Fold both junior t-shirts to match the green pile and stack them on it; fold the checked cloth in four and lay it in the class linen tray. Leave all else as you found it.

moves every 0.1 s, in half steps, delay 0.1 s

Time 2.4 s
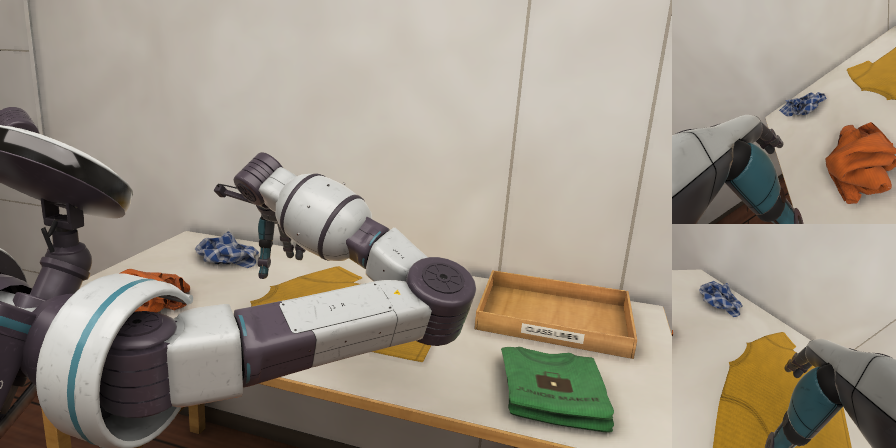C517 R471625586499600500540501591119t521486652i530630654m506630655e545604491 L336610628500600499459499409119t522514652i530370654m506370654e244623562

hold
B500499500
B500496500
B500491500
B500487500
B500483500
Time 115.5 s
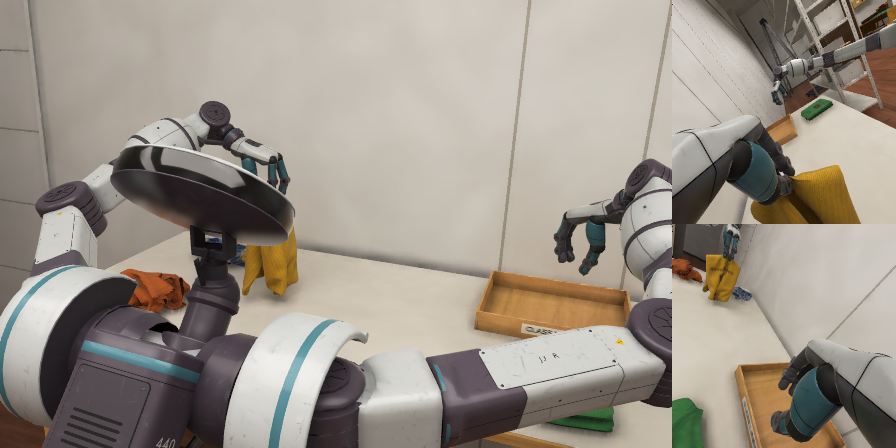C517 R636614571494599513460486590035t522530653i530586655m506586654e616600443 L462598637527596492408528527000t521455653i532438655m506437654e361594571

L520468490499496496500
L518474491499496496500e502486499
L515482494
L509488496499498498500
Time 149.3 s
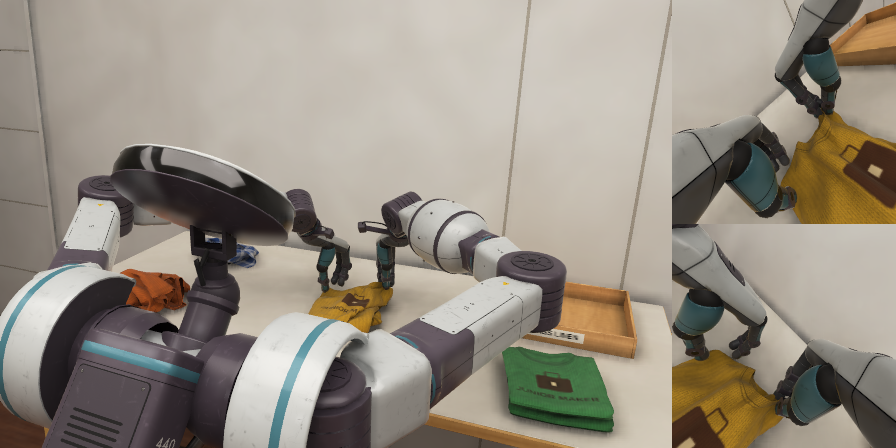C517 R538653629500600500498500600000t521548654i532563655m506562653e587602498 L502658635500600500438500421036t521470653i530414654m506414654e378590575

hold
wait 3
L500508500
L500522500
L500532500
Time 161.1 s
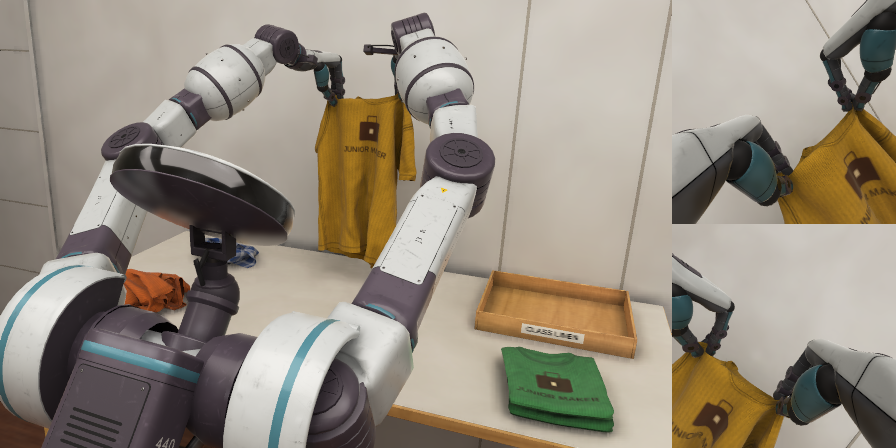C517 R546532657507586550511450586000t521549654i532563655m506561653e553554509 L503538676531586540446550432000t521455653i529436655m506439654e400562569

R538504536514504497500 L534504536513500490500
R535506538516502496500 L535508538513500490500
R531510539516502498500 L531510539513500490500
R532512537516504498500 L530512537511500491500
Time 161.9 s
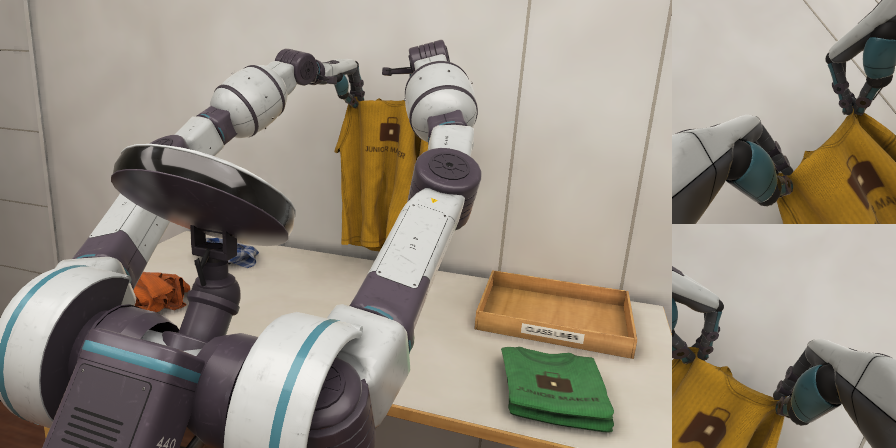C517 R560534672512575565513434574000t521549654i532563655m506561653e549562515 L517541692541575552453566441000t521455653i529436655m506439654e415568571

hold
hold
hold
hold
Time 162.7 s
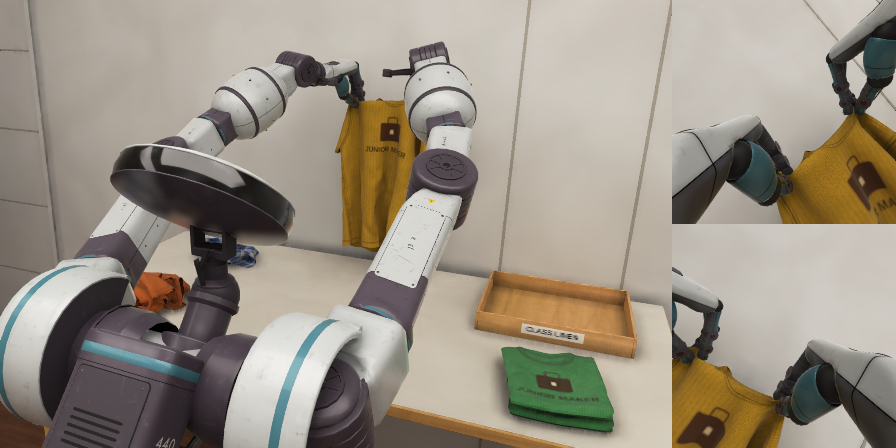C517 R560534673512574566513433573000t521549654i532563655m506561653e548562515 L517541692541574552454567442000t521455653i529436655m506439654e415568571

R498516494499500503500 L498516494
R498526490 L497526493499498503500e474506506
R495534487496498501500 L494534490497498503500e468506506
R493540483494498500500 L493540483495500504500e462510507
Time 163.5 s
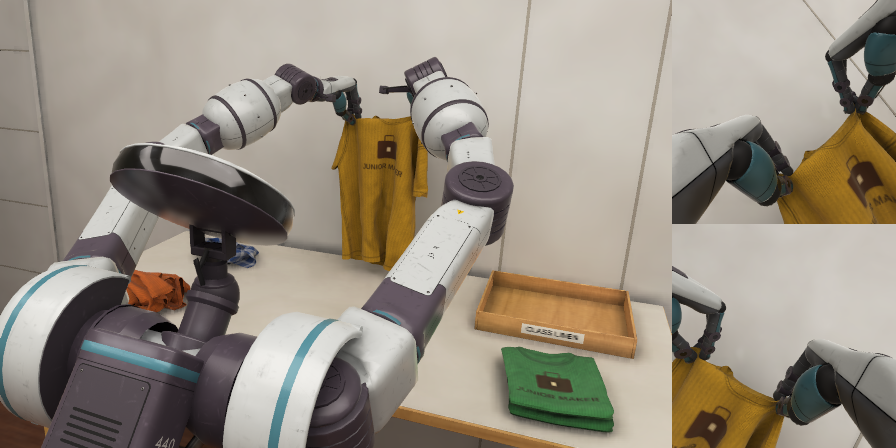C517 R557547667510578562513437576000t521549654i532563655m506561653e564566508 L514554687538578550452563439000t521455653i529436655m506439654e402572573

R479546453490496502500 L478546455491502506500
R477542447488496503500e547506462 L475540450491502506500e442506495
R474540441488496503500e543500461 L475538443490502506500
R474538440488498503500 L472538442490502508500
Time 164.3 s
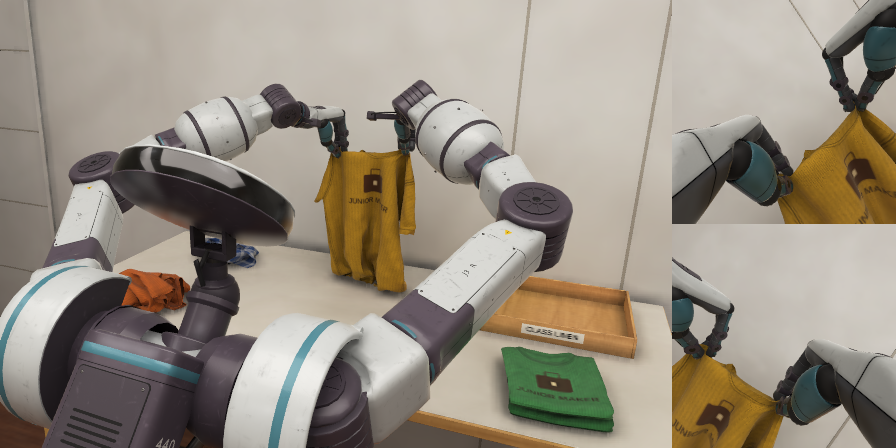C517 R547567644506586551512448585000t521549654i532563655m506561653e584572493 L504574664532585541447552433000t521455653i529436655m506439654e378578572

R476544445490498502500e527508472 L477542449493502505500e458510491
R477544447492498501500e526512472 L478546451493504505500e458514493
R476548451492498501500e524514473 L477550453494504507500e461516494
R478548451492496501500e524512473 L477548453493502505500e462514492
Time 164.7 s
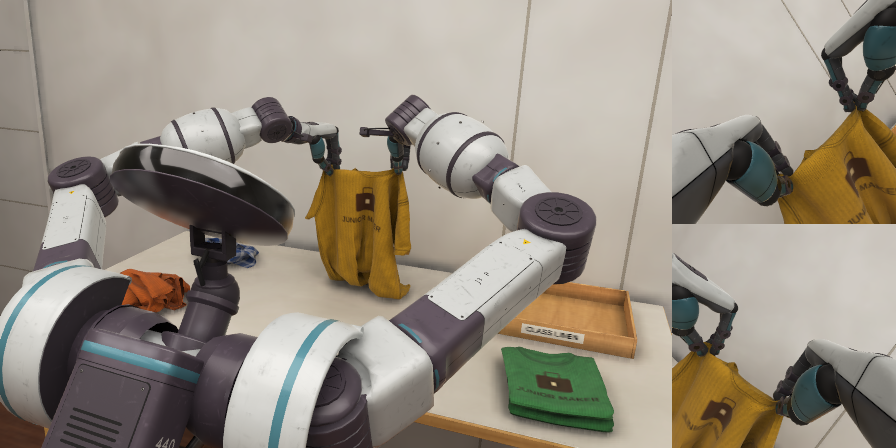C517 R542577632505588547510453588000t521549654i532563655m506561653e591574486 L500584653530588537444547432000t521455653i529436655m506439654e368581570

R477550449492496501500e522512474 L477548453493502505500e462514492
R479548448492498501500 L477548453493504505500e464516491
R478548451492498501500 L479548453493504505500e466514490
R477550453492496501500 L477548453493502505500
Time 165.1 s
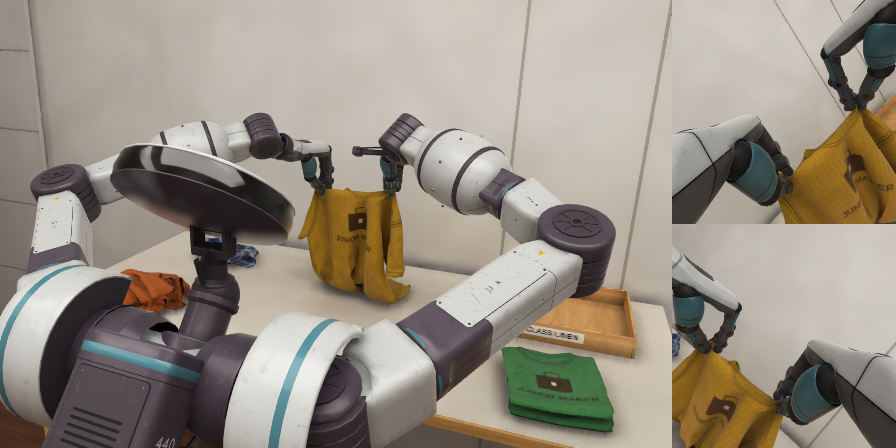C517 R537588621504590543509457590000t521549654i532563655m506561653e596577480 L495594642528590533441543432000t521455653i529436655m506440654e359584568

R479552453492496501500 L477548453493502505500
R479550453494498500500 L479548454495504504500
R478550451494498500500 L479550454496504506500
R478550451492496501500e515510479 L478550455494504507500e472512485
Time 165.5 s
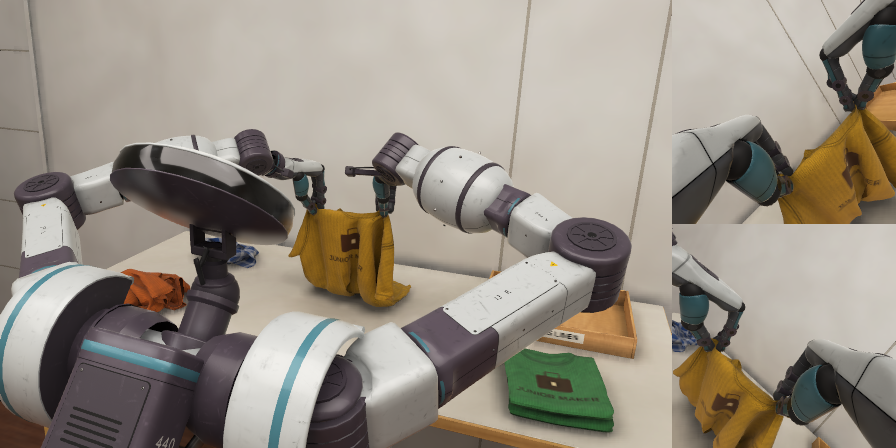C517 R532599610502592539507461592000t521549654i532563655m506561653e600581475 L490605632526592529439539431000t521455653i529436655m506440654e351588566

R479550453492496501500 L478548457e469510487
R479552454494496500500 L480548456495502504500e471514488
R478550455494496500500 L478548457495504504500e471514488
R481558454491496499500 L479554459493504505500e473518487
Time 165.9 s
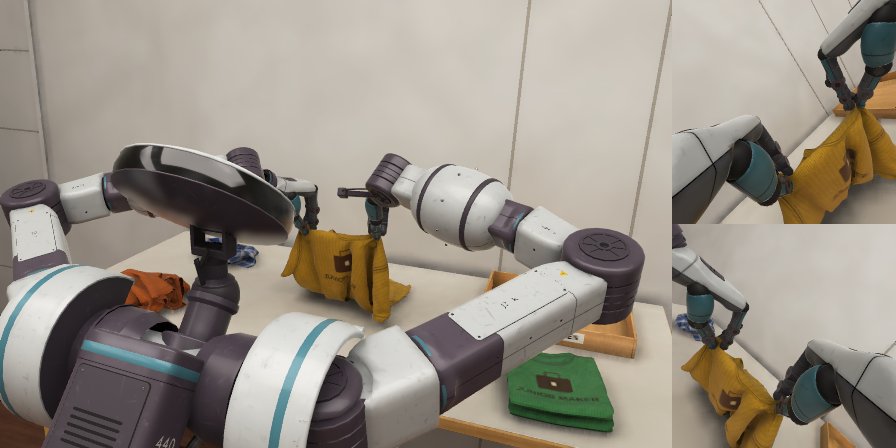C517 R527610599501594535505465593000t521549654i532563655m506561653e603583470 L486615622524594526436535431000t521455653i529436655m506440654e345591563

R479552454494496500500 L479552459495504504500e478514487
R479554453494496500500 L480552456495504504500
R479552453494496500500 L480548456495502504500
R479552454494496500500 L480548456495504504500
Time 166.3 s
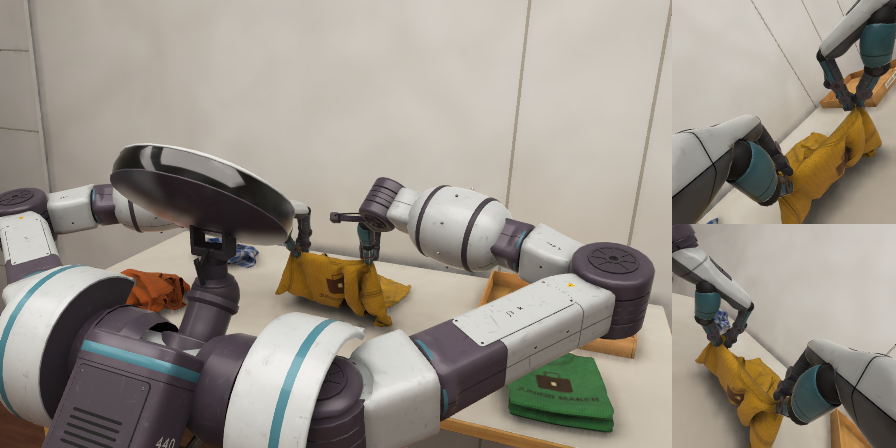C517 R522622589500595531503469595000t521549654i532563655m506561653e606588467 L481627612522595523433531432000t521455653i529436655m506440654e339595560

R479552454494494500500 L480548456495504504500
R479550453492494501500 L478546457495504504500
R478550451491496499500e508512488 L478546457494504507500
R476550451493496499500e506510489 L478544455494504507500e478508487
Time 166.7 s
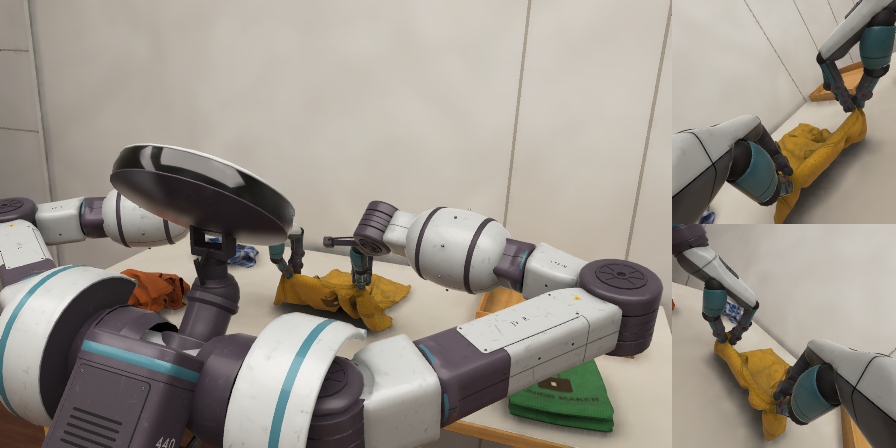C517 R518634578499596527499473596000t521549654i532563655m506561653e608593464 L477638602520596519431527433000t521455653i529436655m506440654e334600557

R476550451494496500500e506514489 L479542453496504506500e480506487
R478550451492496501500 L477542453496502506500e481508486
R480548450491494499500 L478542455495504504500e483512485
R478546451493494499500 L479542454493504505500e484512487
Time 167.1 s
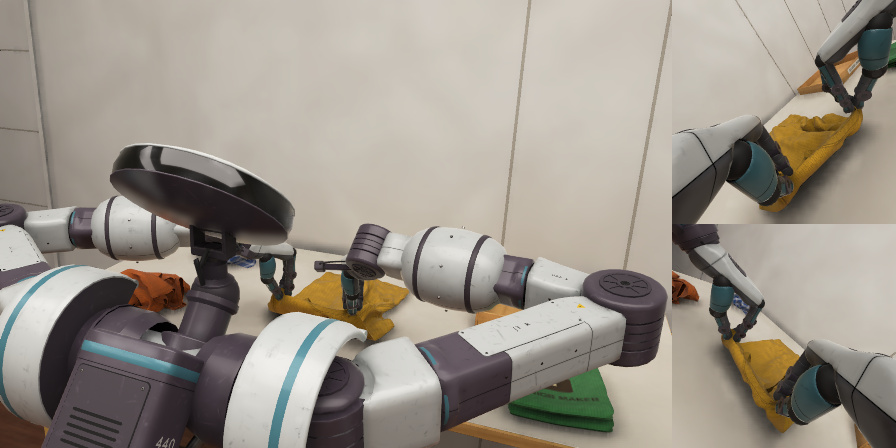C517 R513645567498597523496477597000t521549654i532563655m506561653e610596462 L472647592516597516428523434000t521455653i529436655m506440654e329602554

R477544453493496499500 L478538457494504507500e482510488
R481540458494496500500 L482532460496504506500e485506489
R483536464494496500500 L484528465495502504500
R485528469494496500500 L486524471497502503500
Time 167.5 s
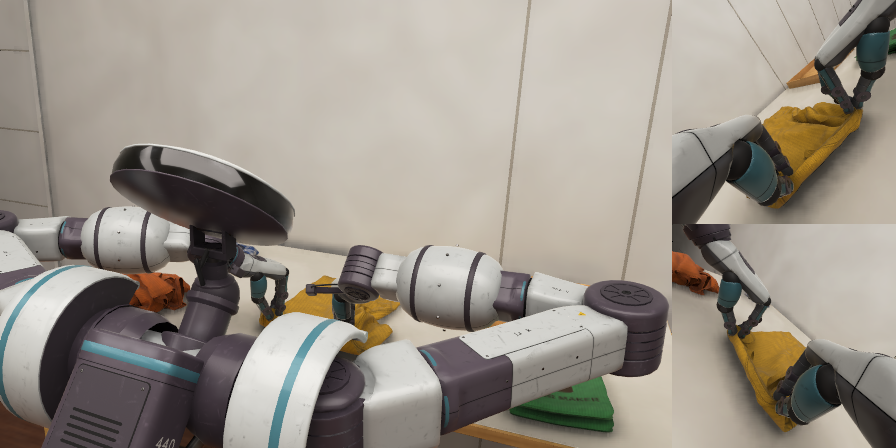C517 R508654557498598518493482598000t521549653i532563655m506561653e611600461 L468655582513598512426518436000t521455653i529436655m506440654e325604551

R490524474 L488522477497502503500
R492518480496498500500 L491516482497502503500
R494514485 L493510488
R496508491497498499500
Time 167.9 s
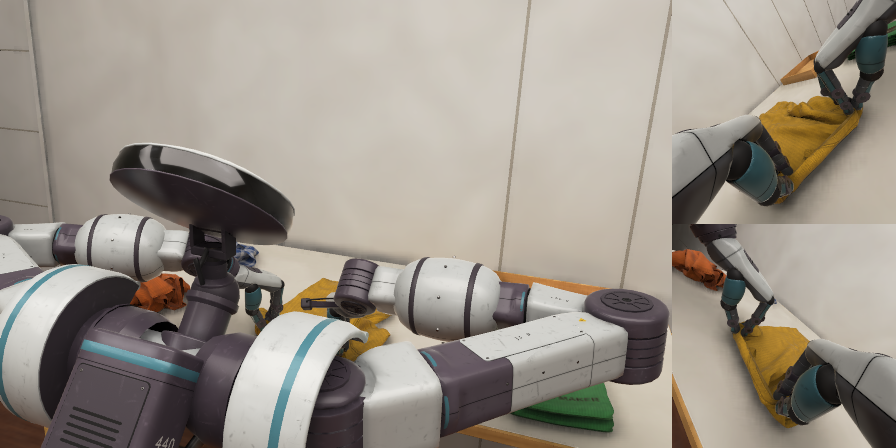C517 R505660551498599515491485598000t521549653i532563655m506561653e611603460 L465660576511599510425515436000t521455653i529436655m506440654e323606549

hold
hold
hold
R499500498t502517494i497488495m500498499 L499500498t502483494i500512495m501503498
R497500497t502503497i498501499m500509501 L499500496t501495498i501499499m500492501
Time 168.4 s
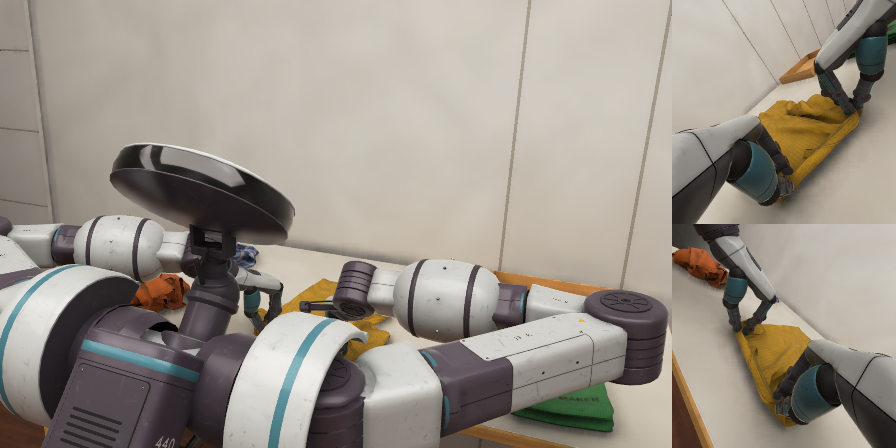C517 R505661550498599514491486599000t521549653i532563655m506561653e611603461 L465660575511599510424514436000t521455653i529436655m506440654e323606549

R497498497t501487500i499516500m500518502 L499500496t501509500i500490499m500478502
R497498497t501481500i499519500m501516500 L499500498t500515500i500480500m500482500
Rt501479501i499518499m500518501 L501500497t500517500i500480499m500484499
Rt500489500m500510500 Lt500509500i500486500m500492500
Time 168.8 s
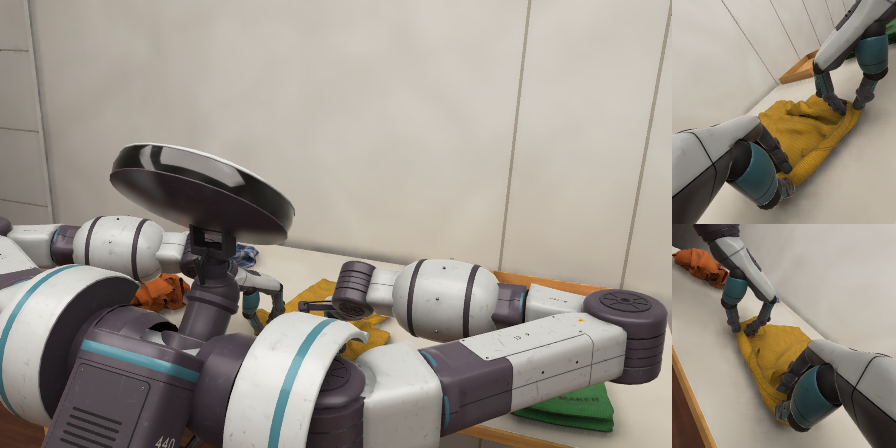C517 R504660549498599514490486599015t521541653i530576655m506576654e611603461 L465660574511599510424514436016t522461653i530427654m506423655e323606549

Rt500497500i500503499m500506501 Lt500503500i500496500
hold
hold
Lt500499500i500501500
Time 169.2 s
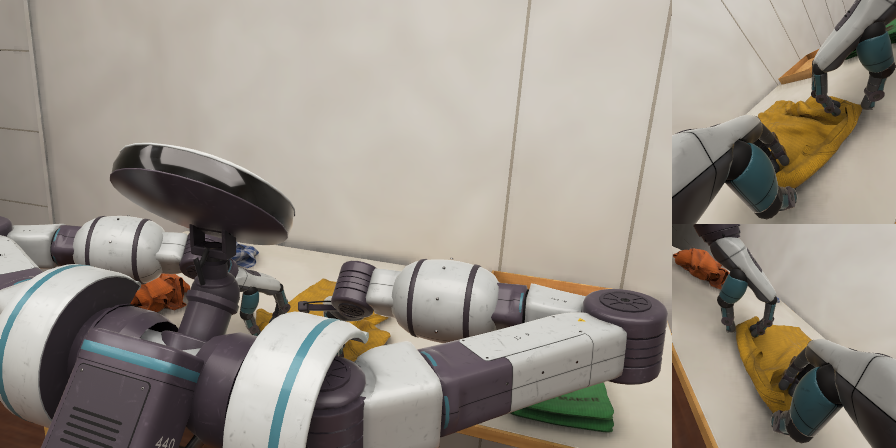C517 R504660549498599514490486599035t521530653i530586654m506586655e611603461 L465660574511599510424514436035t521470653i530414655m506415655e323606549

hold
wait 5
R499486498498498501500 L497484499497504503500
R500468496493494499500 L492466497494506507500
R504452494488492498500e501452491 L490452497493508509500
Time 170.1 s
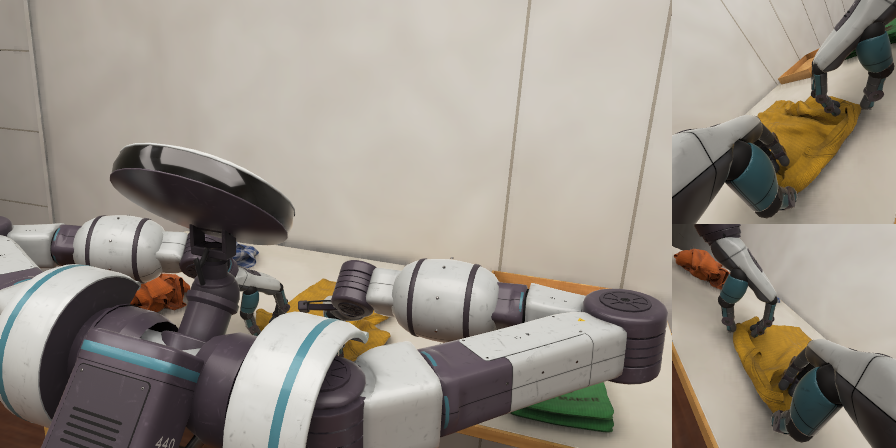C517 R504659549498599513490487599034t521531653i530586654m506586655e611602461 L464659574510599509423513437034t522469653i530415655m506415655e323605549

R509448494487488499500 L488448498493512509500e499472498
R514454497491486499500 L487452505495514509500
R519464499493484499500 L485462510496514506500
R527470504496482500500 L485470517495516504500
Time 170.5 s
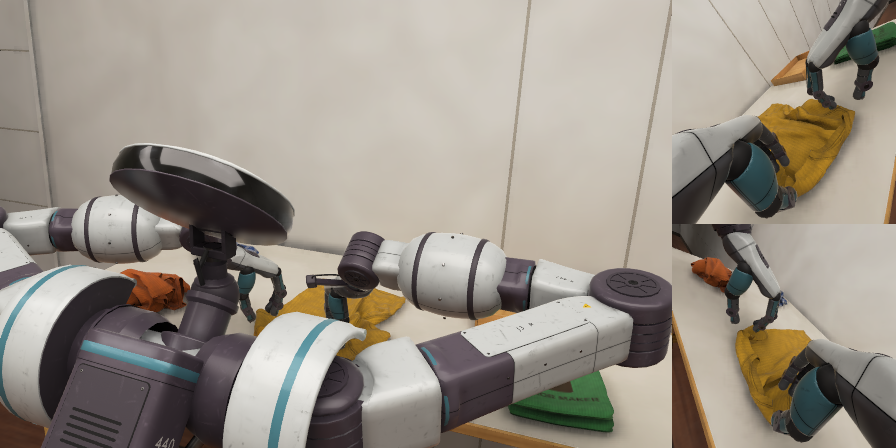C517 R506649548499600506481494598034t521531653i530585654m506586655e611594458 L462649574504600504418505443034t522469653i530415655m506415655e323600548

R536472509496480500500 L483474522497518503500
R545476514496478500500 L481476527499520503500
R551478518496474500500 L480476530499520503500
R558480522497472499500 L480480536499520503500
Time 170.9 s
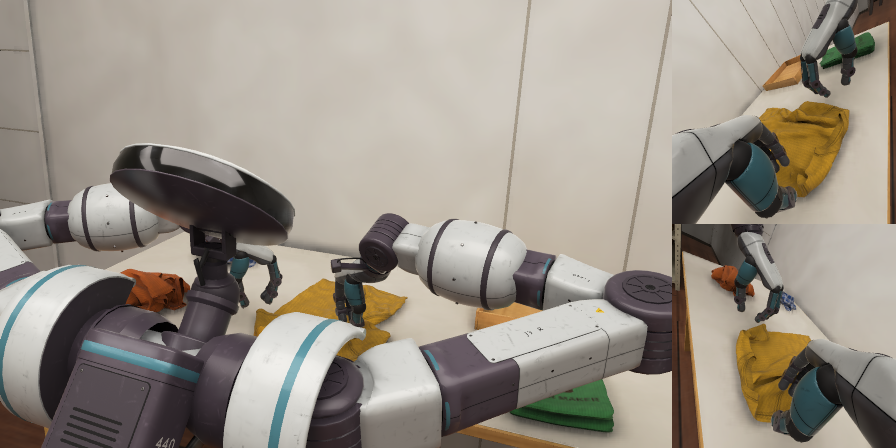C517 R513643549499600502467498594034t521531653i530585654m506586655e613593451 L458643578502600502411502455034t522469653i530415655m506415655e321600546

R564482526497472499500 L479484543499522503500e498494501
R573488531497470499500e506510483 L476488548499524503500
R576492534498468501500e504514490 L477490550498524501500
R566496530500474500500e501512497 L481496544498520501500
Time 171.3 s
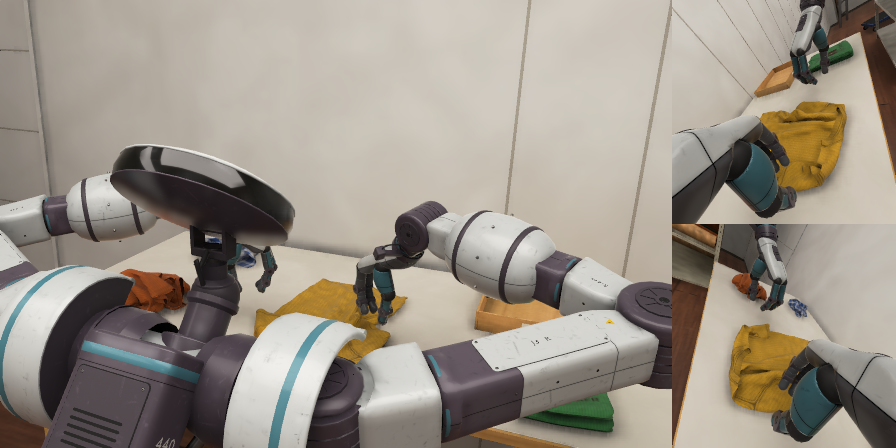C517 R527639555500600500447499585034t521531653i530585654m506586655e615595446 L453639587501600501405501470034t522469653i530415655m506415655e320599546

R549498521500480500500 L486500536499514503500
R526496511 L492498518501508502500
hold
R500500500499500498500 L500498500
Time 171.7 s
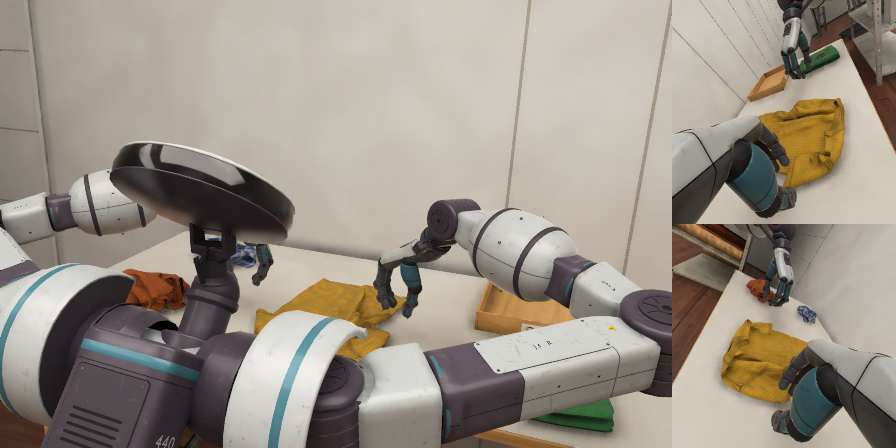C517 R538639560499600500435499576034t521531653i530585654m506586655e615597445 L449639594500600500402500482034t522469653i530415655m506415655e321599547

R500500500
hold
R501500502 L503500501t500499500i500501500m500501500
R500500506500498500500 L506500510500496500500t500498500i500502500m500502500
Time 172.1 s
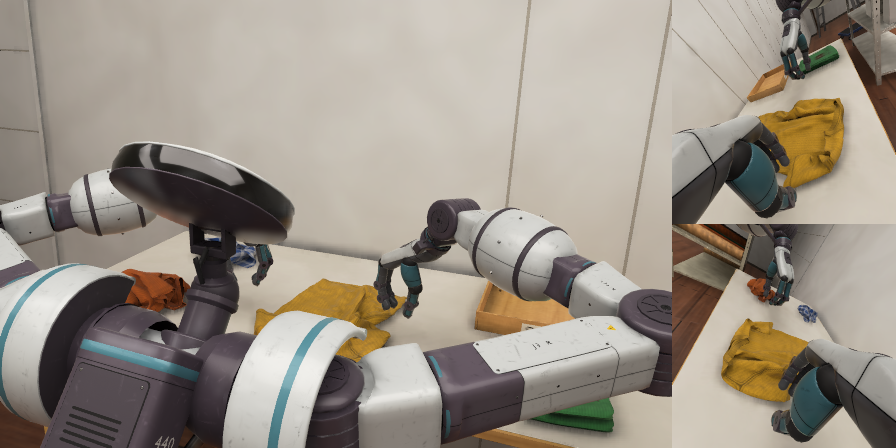C517 R538639560500600500435500576034t521531653i530585654m506586655e615597445 L449638594500600500402500482034t522469653i530415655m506415655e321599547

R502500514 L513500523500492500500t500499500i500501500m500501500
R502500527500496500500 L524500538500488500500
R503502533500496500500 L531500550500484500500
R503502540500496500500 L538502556500480500500
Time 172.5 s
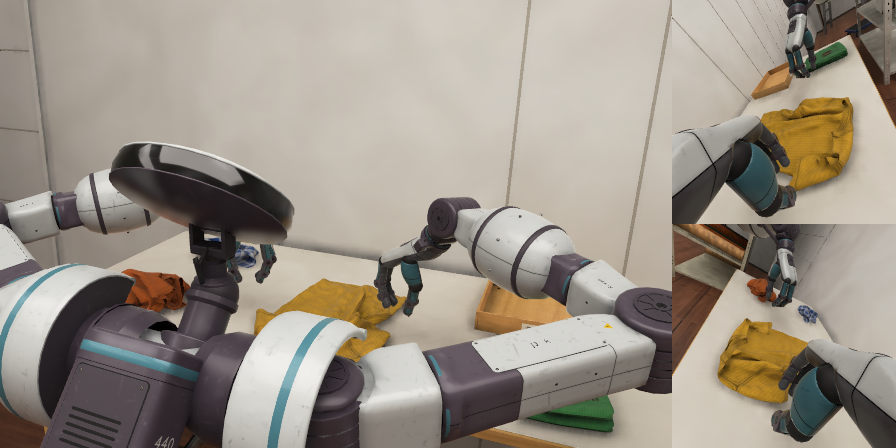C517 R539638563500600500433500574034t521531653i530585654m506586655e614597448 L452638599500600500403500476031t522468653i530416655m506416655e325598550

R502502542500494500500 L541500559502478499500
R500502543500494500500e488496539 L542500561502478499500e546488529
R500502543502494499500 L542500561502478499500e544484528
R499500541502494499500 L544498560502478499500e549486530
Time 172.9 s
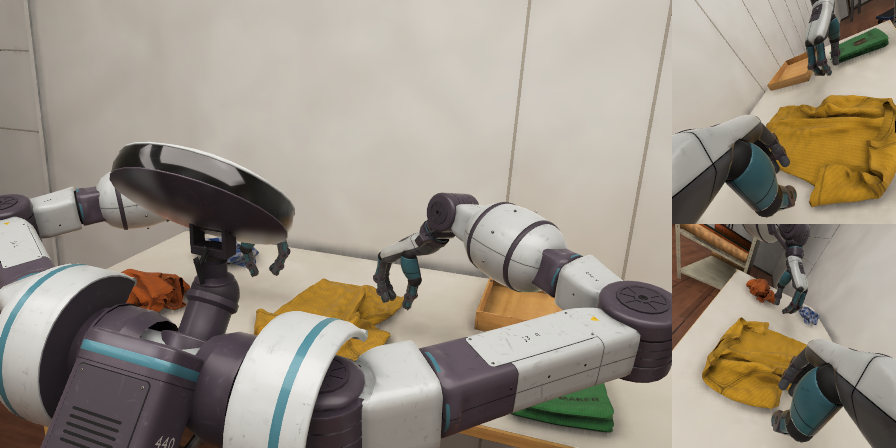C517 R539639572499600499430500572034t521531653i530585654m506586655e612598457 L461639612500600499408499461031t522468653i530416655m506416655e334597557

R499502541500494500500 L545498559502478499500e553486530
R499506541500494500500 L544502560502478499500e552486527
R498500544502494499500 L546498561504478499500
R496502543502494499500 L545500559504476499500
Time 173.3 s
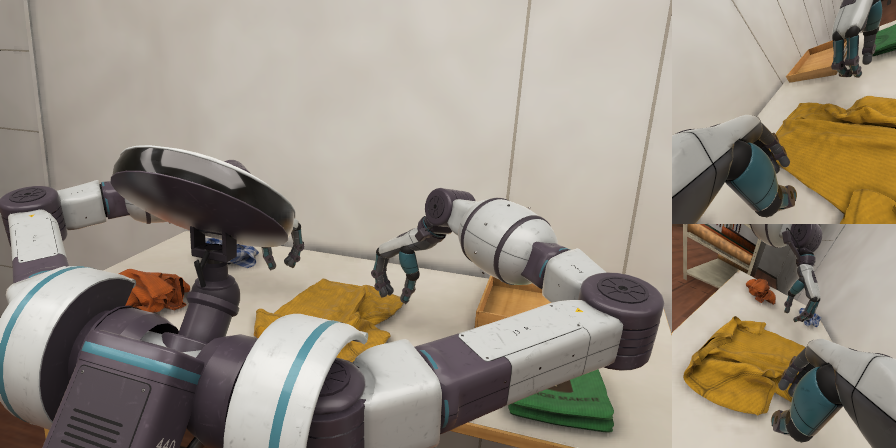C517 R539640581499600499427500568034t521531653i530585654m506586655e609598465 L470639625500600499415499447031t522468653i530416655m506416655e345594564

R496508543500494500500 L547508559503476501500
R495510547500492500500 L553510563503476501500e567492527
R493512548500492500500e477508546 L557514566502476499500e572490523
R493512546502494499500 L556516564502476499500e574494524
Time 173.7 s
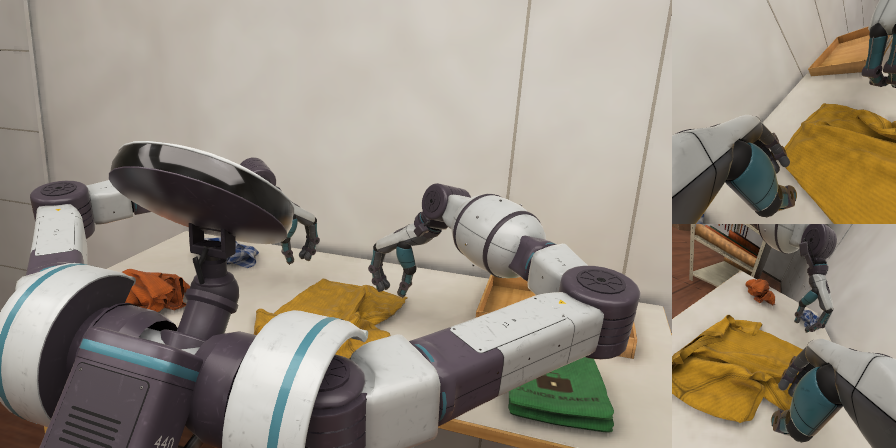C517 R538641591499600500423500564034t521531653i530585654m506586655e604600474 L481640638500600499426499433031t522468653i530416655m506416655e359592570

R491508547502494499500 L554516560504476499500e575494521
R490518541499494498500 L549524553503476501500
R492518538502494499500 L546526550503478501500
R493528531 L535536540503482501500
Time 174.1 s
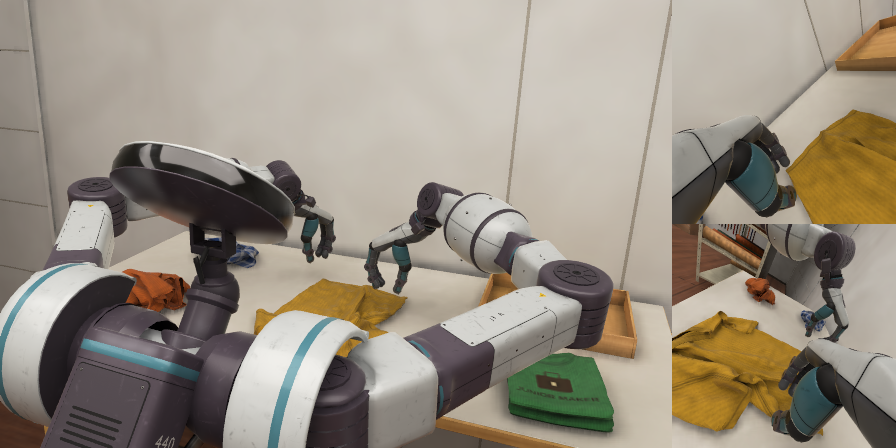C517 R536643601500600499420500560034t521531653i530585654m506586655e598600484 L492643651500600499439499421031t522468653i530416655m506416655e376591575

R495528526 L528538532504484499500
R494534517 L520546522504488499500
R494540511 L514552514502492499500e522518506
R497536508e497514508 L508548510502494499500e513512506
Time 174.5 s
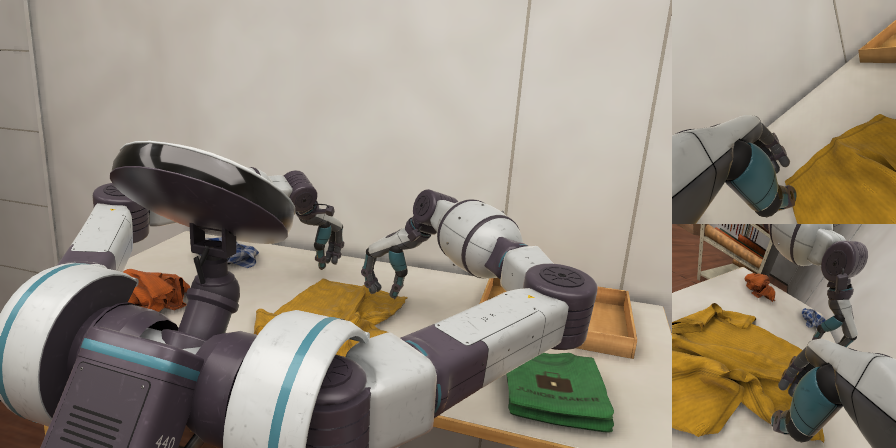C517 R534650607500600500419500559034t521531653i530585654m506586655e595604489 L499652659500600500449500414031t522468653i530416655m506416655e386595577

R500528504 L504536505
R499510503 L503516501502498499500
L499506498
hold
